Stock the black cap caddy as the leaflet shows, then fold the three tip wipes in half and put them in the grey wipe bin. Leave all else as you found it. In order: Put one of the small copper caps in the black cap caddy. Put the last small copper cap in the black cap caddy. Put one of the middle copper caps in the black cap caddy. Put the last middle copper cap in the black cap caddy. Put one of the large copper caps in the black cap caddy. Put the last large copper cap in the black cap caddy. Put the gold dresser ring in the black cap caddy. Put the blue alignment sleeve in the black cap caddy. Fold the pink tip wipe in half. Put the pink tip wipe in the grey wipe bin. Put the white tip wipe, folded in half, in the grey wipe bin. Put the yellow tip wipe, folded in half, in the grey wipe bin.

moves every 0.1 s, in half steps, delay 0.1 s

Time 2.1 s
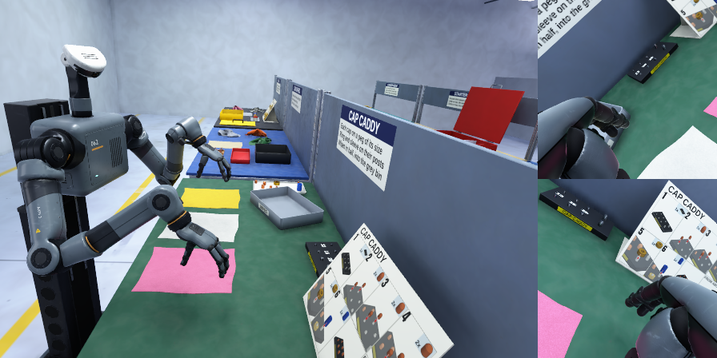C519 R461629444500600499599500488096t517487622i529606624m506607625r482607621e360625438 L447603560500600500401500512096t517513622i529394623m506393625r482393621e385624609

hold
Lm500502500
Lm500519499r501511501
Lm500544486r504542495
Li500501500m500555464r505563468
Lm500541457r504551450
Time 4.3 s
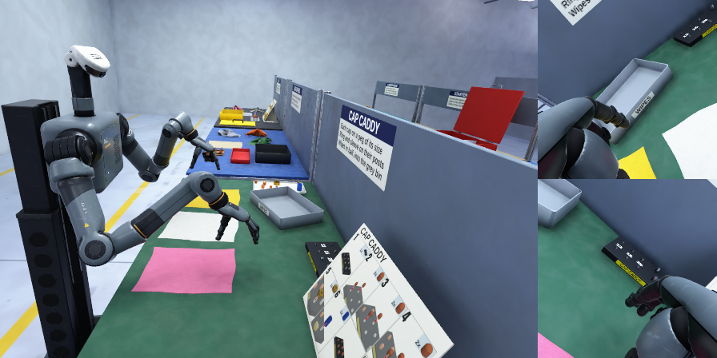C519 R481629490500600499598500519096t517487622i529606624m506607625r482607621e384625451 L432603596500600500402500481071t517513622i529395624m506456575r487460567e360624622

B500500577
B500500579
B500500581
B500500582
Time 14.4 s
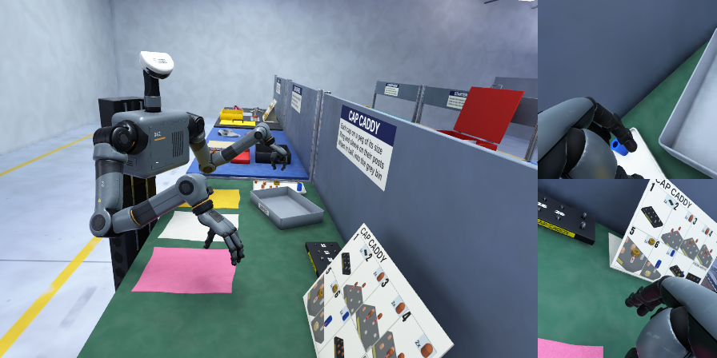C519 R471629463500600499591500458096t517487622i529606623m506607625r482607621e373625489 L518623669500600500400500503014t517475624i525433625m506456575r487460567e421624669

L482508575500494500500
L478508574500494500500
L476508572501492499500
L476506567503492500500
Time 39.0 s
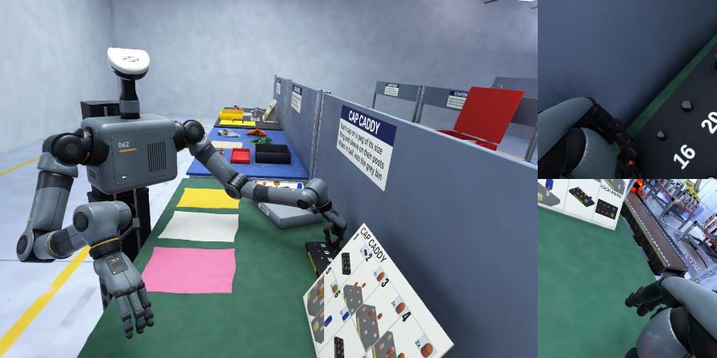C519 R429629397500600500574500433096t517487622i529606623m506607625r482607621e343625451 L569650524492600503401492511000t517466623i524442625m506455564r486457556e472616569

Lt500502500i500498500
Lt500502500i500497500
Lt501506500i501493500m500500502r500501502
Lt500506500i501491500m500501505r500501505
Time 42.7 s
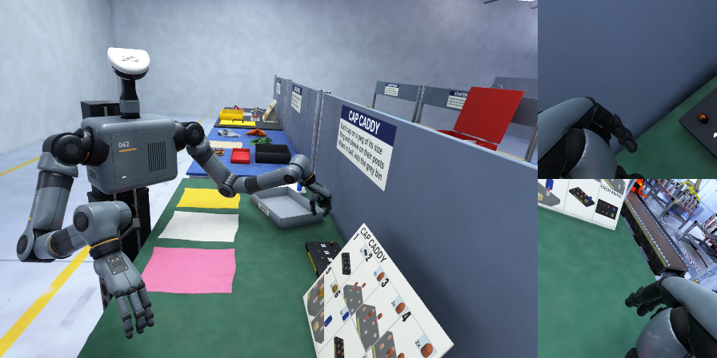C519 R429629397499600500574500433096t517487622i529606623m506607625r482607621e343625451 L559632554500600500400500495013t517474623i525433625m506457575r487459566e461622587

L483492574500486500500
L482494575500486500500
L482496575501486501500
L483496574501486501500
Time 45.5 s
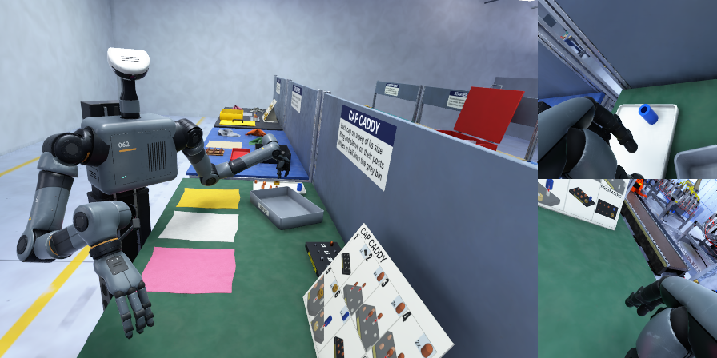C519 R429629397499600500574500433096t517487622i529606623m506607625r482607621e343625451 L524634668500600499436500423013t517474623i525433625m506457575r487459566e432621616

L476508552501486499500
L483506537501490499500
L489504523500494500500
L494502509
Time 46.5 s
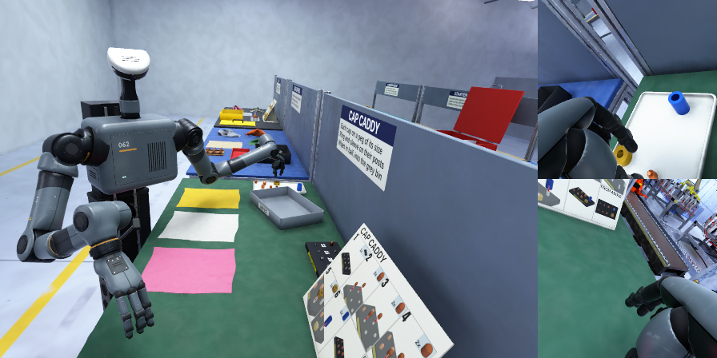C519 R429629397499600500574500433096t517487622i529606623m506607625r482607621e343625451 L519636679500600500444500417013t517474623i525433625m506457575r487459566e431620618

Lt500529501i503469500m500477541
Lt500533497i503469497m500444543
Lt500524496i502481497m500446528
Li501490497m500460508
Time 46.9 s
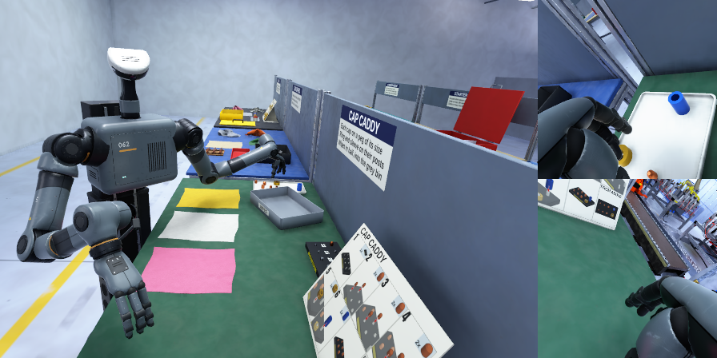C519 R429629397499600500574500433096t517487622i529606623m506607625r482607621e343625451 L519636679500600500444500417078t517505624i528400625m506421623r487459566e431620618

Lm500482500
Lm500492499
hold
hold
hold
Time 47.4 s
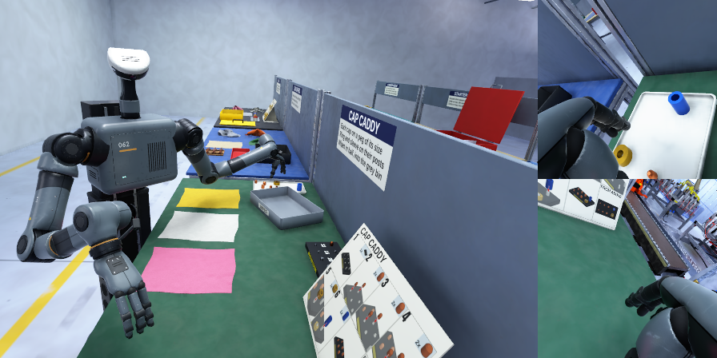C519 R429629397499600500574500433096t517487622i529606623m506607625r482607621e343625451 L519636679500600500444500417096t516513622i529397625m506393624r487459566e431620618

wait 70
Lt500491502i500501500m500503500
L499502501t500486502i499507500m500509500
L500506503t500483501i499510500m500512500
L500508503t500488500i499509499m500512500
L500510503t500490500i499509499m500512500
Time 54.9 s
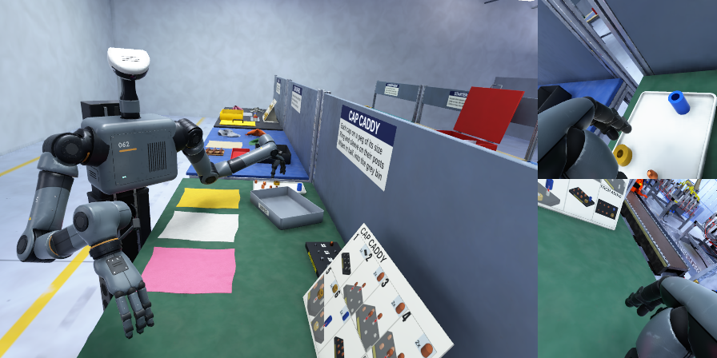C519 R429629397499600500574500433096t517487622i529606623m506607625r482607621e343625451 L518636679500600500444500417080t517500624i528405625m506401624r487459566e431620618

L500512503t500488500i499511500m500512500
L501512504t500485500i499512500m500512500
L501512504t500487500i499512500m500512500
L500512506t500490500i499512500m500512500
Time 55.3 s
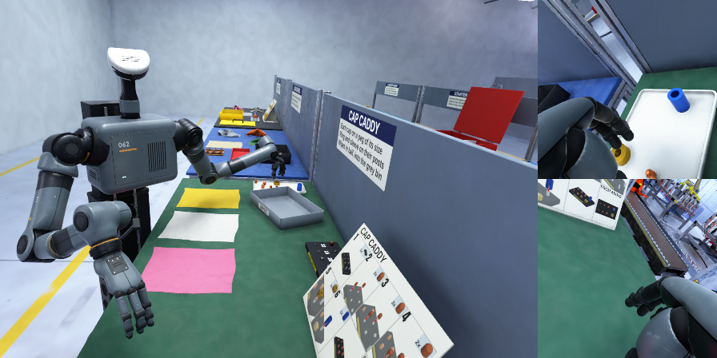C519 R429629397499600500574500433096t517487622i529606623m506607625r482607621e343625451 L519639680500600500444500417051t517485624i527418625m506416625r487459566e431620618

L499514504t500492500i499512500m500512500
L500512503t500498500i499505500m500505500
L501512504t500497500i500504500m500505500
L501514504t500499499m500501499
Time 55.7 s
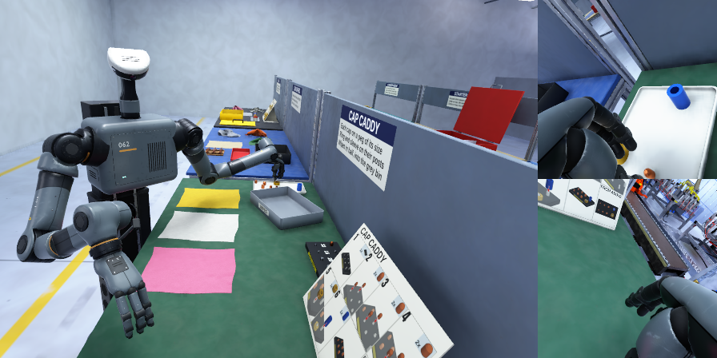C519 R429629397499600500574500433096t517487622i529606623m506607625r482607621e343625451 L519642681500600500444500417027t517474624i525432625m506430625r487459566e431621618

L500512503501500501500t501494498i500504499m500503499r500500499
L499512504t500500499i500501500m500501500r500500501
L500512506t500497500i500502500m500502500r500500499
L500512506t500495499i500503499m500503499r500500497
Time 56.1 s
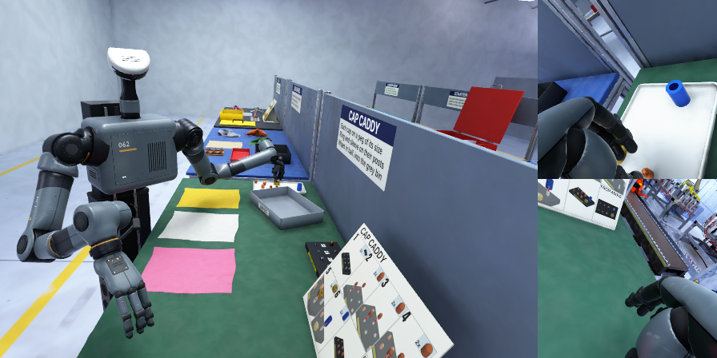C519 R429629397499600500574500433096t517487622i529606623m506607625r482607621e343625451 L519645682499600500444500417021t517471622i525435624m506432624r487459566e431621618

L500512503t501492499i500505499m500504499r500500497
L500512503t500503501i500498500m500500501r500500502
L501512504
L500512506
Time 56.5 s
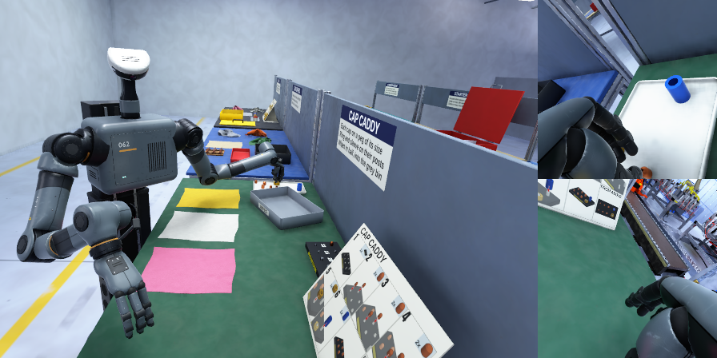C519 R429629397499600500574500433096t517487622i529606623m506607625r482607621e343625451 L519647683499600500444500417014t518467622i525437624m506435624r487460564e431621617

L499510504
L499506501
L500502500
hold
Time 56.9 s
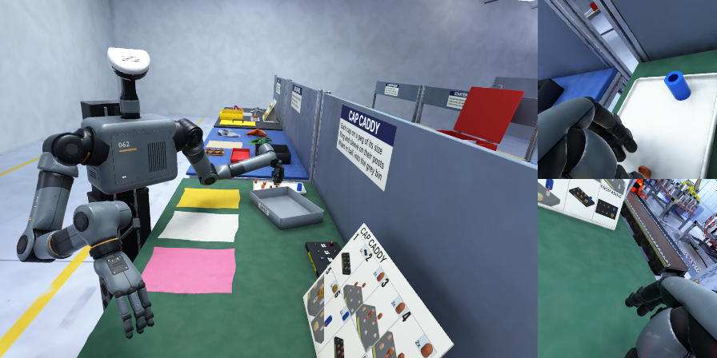C519 R429629397499600500574500433096t517487622i529606623m506607625r482607621e343625451 L519650683499600500444500417022t517472623i525434624m506434625r487459567e431621617

L500500500
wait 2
L500502500
L500504500
L500510500
L499514499
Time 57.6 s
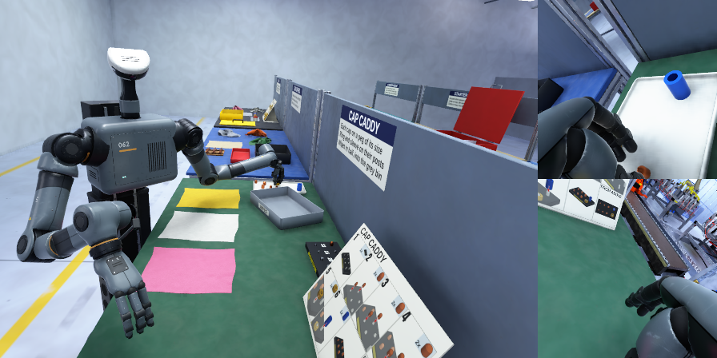C519 R429629397499600500574500433096t517487622i529606623m506607625r482607621e343625451 L519650683500600500444500417022t517472624i525434624m506434625r487459567e431621617

L499518499e492502500
L500518497
L500516497500500497500
L501514499
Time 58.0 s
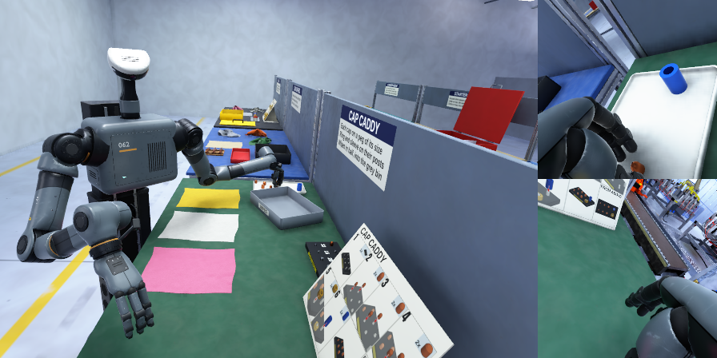C519 R429629397499600500574500433096t517487622i529606623m506607625r482607621e343625451 L519654683499600500444500417022t517472624i525434624m506434625r487459567e430622617

L500510500
L500506500
hold
hold
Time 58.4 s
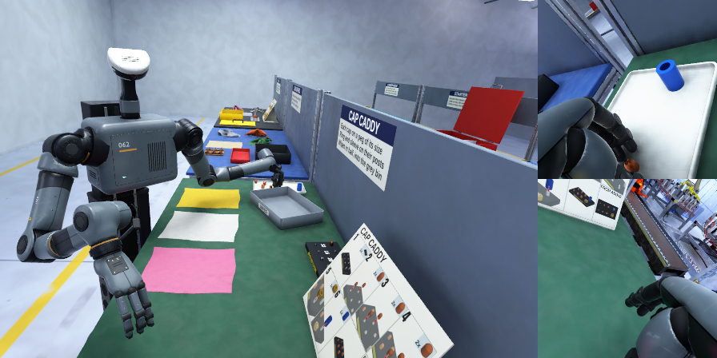C519 R429629397499600500574500433096t517487622i529606623m506607625r482607621e343625451 L519656683501600500444501417022t517472624i525434624m506434625r487459567e429622616

L499500499
hold
Lt500497500i500502500m500503500
Lt500495500i500504500m500505500
Lm500505500
Lt500496500i500504500m500505500
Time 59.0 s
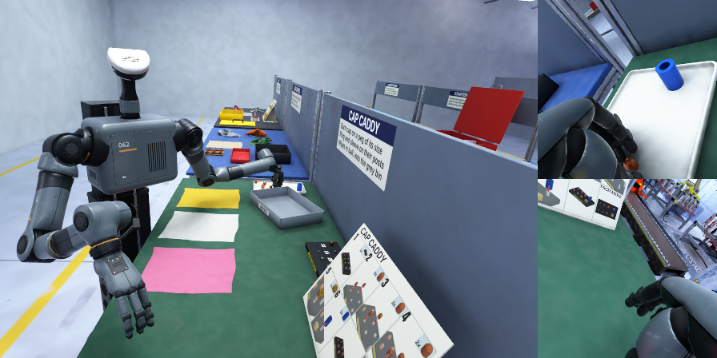C519 R429629397499600500574500433096t517487622i529606623m506607625r482607621e343625451 L519656683501600500444501417018t517470624i525435624m506436625r487459567e429623616

Lt500496500i500504500m500505500
Lt500496500i500504500m500505500
Lt500496500i500505500m500506500
Lt500501500i500505500m500501500
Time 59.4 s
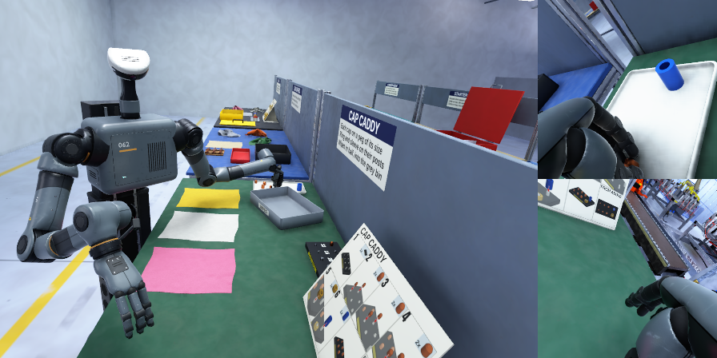C519 R429629397499600500574500433096t517487622i529606623m506607625r482607621e343625451 L519656683501600500444501417008t517466624i525440624m506442625r487459567e429623616

Li500505500m500500499
Lt500496499i500500499m500503499
Lt501490497i500500499m500505498r500500498
Lt501489497i500501499r500500497
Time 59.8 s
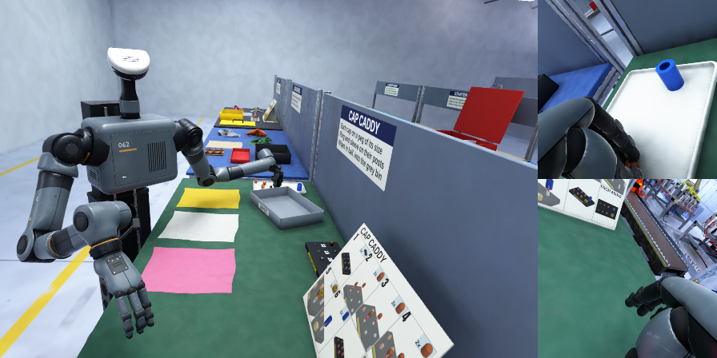C519 R429629397499600500574500433096t517487622i529606623m506607625r482607621e343625451 L519656683501600500444501417007t517467624i524444625m506444625r487459567e429623616

Lm500505498
Lt500493498i500503499r500500497
Lt500493498r500500497
Lr500500497
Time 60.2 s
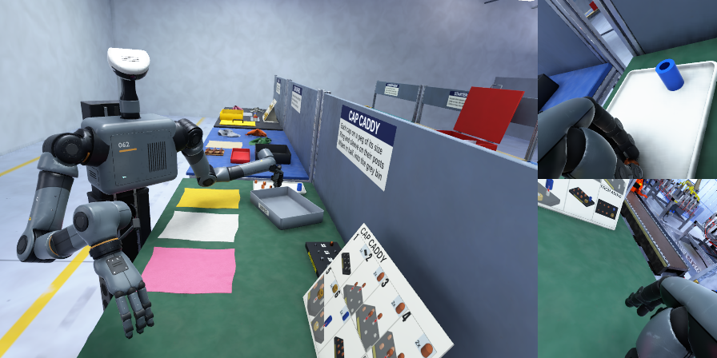C519 R429629397499600500574500433096t517487622i529606623m506607625r482607621e343625451 L519656683501600500444501417004t517464623i524443624m506444625r487459564e429623616

Lt500492498i500503499r500500497
Lm500506497r500500497
hold
Lt500491497r500499498
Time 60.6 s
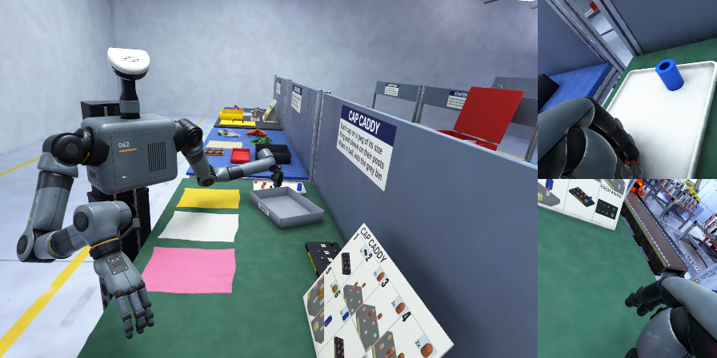C519 R429629397499600500574500433096t517487622i529606623m506607625r482607621e343625451 L519656683501600500444501417004t517464624i524443624m506444625r487459560e429623616

L500492500r500499498
L500478500
L501458499500502500500i500504499r500499499
L504442493500504500500t500491497
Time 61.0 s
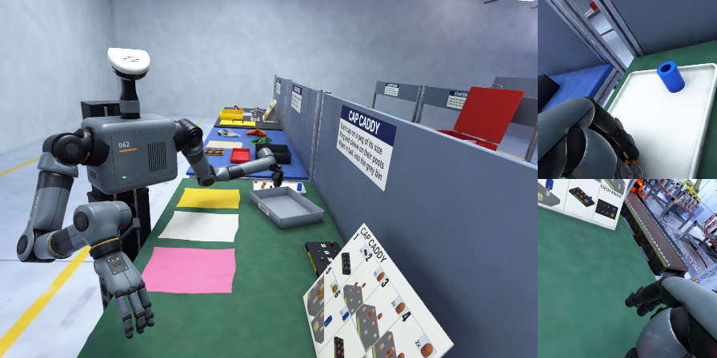C519 R429629397499600500574500433096t517487622i529606623m506607625r482607621e343625451 L519654683501600500444501417004t517464623i524443624m506444625r487458557e429622616

L511434475499506501500m500506497
L521434456499508501500t500490497
L527448439500512503500
L528462429501516501500
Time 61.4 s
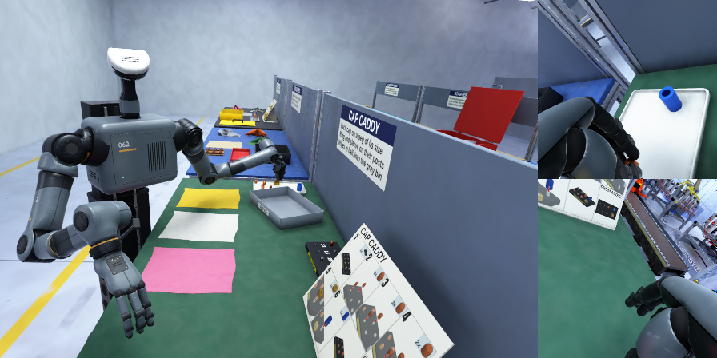C519 R429629397500600499574500433096t517487622i529606623m506607625r482607621e343625451 L521641677500600500440500420004t517464623i524443624m506444625r486458557e431621618

L531472424500518500500
L531482421497518500500
L529486419499518501500
L529488419500518500500e508504491
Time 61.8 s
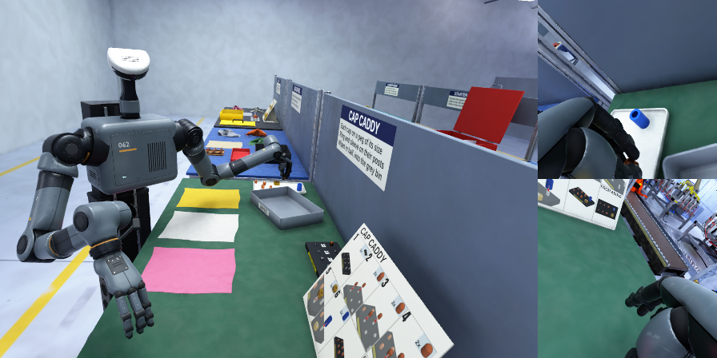C519 R429629397499600500574500433096t517487622i529606623m506607625r482607621e343625451 L528634661500600500430500428004t517464623i524443624m506444625r486458557e434622615

L529490419500518500500
L527492419499518501500
L525494418497518500500
L524496416499516499500
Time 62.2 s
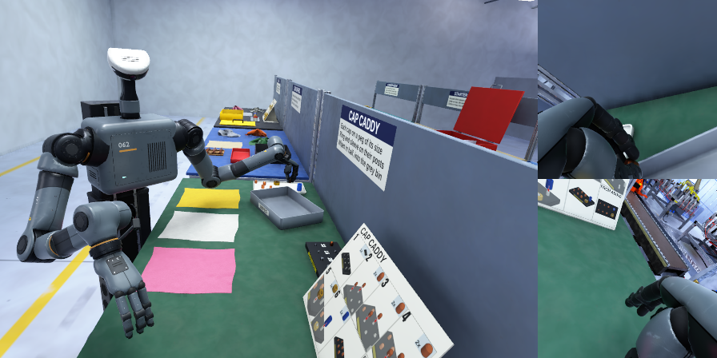C519 R429629397499600500574500433096t517487622i529606623m506607625r482607621e343625450 L535632643500600501421500438004t517464623i524443624m506444625r486458557e436623613

L522496415500516500500
L520498415499518501500
L517500415499518501500
L515500414500518500500
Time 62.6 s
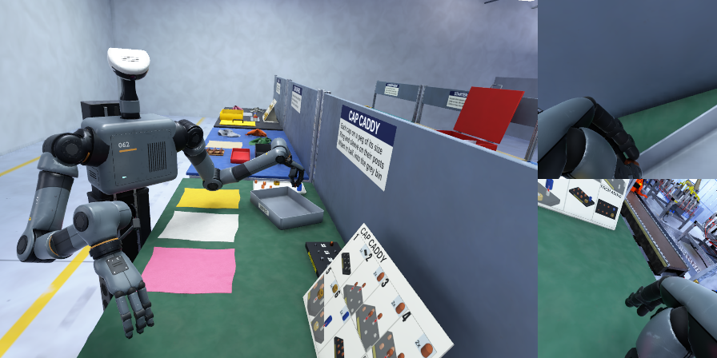C519 R429629397499600500574500433096t517487622i529606623m506607625r482607621e343625450 L540631624500600500414500449004t517464623i524443624m506444625r486458557e439625609

L515500414500520500500
L514502415499520499500
L512502414499518499500e513502487
L510502414499518501500
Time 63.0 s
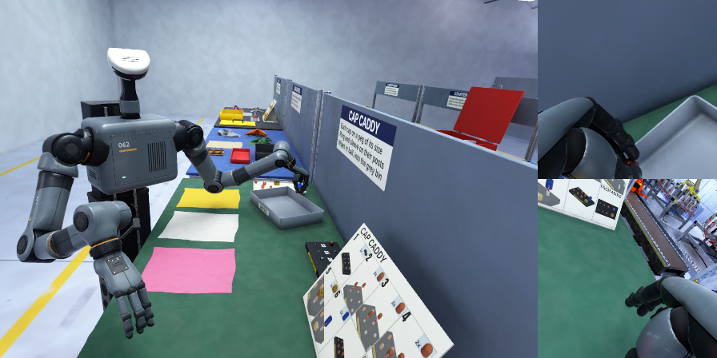C519 R429629397499600500574500433096t517487622i529606623m506607625r482607621e343625450 L543631605500600500407500463004t517464623i524443624m506444625r486458557e442626604

L511500415499518501500
L510502414500518500500
L510502414500518500500
L510504414497518500500
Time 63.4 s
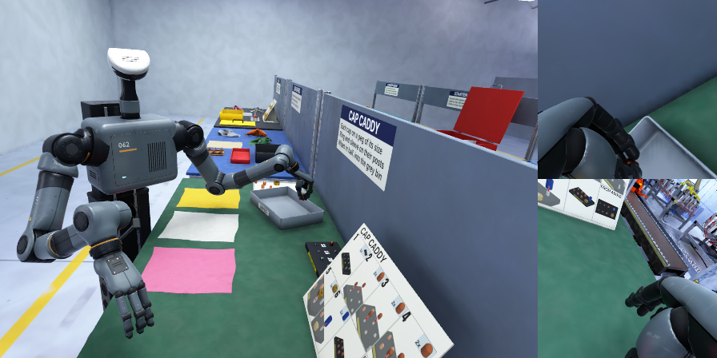C519 R429629397499600500574500433096t517487622i529606623m506607625r482607621e343625450 L546631586500600501403500476004t517464623i524443624m506444625r486458557e446626600

L510504414497518500500
L507504414500518500500
L507504414500518500500
L508504415500518500500
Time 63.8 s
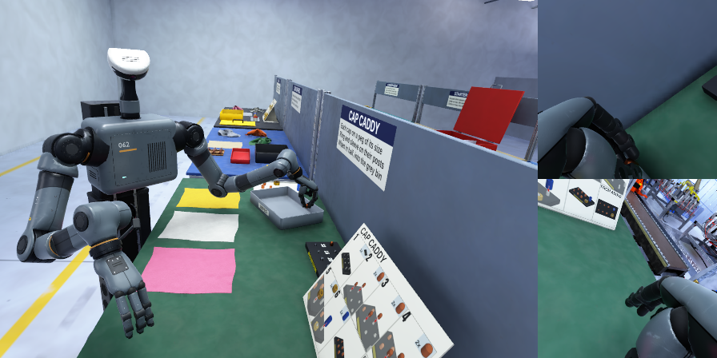C519 R429629397499600499574500433096t517487622i529606623m506607625r482607621e343625450 L548632566500600500401500489004t517464623i524443624m506444625r486458557e451627595

L510504414499518499500
L510504414499518499500
L511508415500516500500
L511512415500512500500
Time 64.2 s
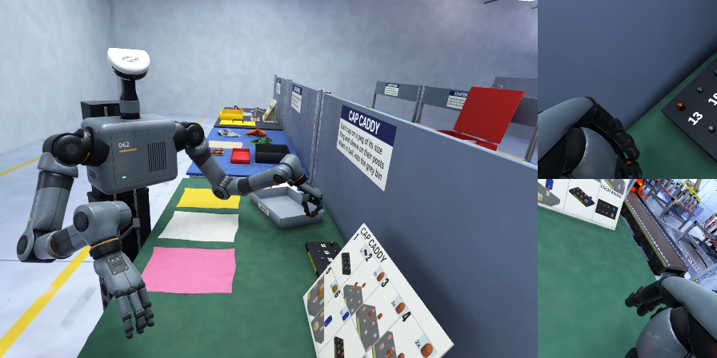C519 R429629397499600499574500433096t517487622i529606623m506607625r482607621e343625450 L550633547500600500400500503004t517464623i524443624m506444625r486458557e456626588

L511516415500508500500
L510522419500508500500
L507534436500508497500
L504542456500508497500
